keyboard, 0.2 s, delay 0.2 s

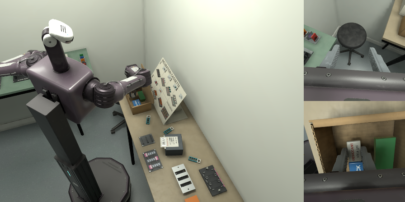R -154 1331 1257, -4 99 12, 94 0 33, 27. L -595 1113 1368, 59 64 49, 64 -1 -77, 61. Base. Camera 2236, 0 75 67, 100 0 0

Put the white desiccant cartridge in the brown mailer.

R> f6 s1 z11
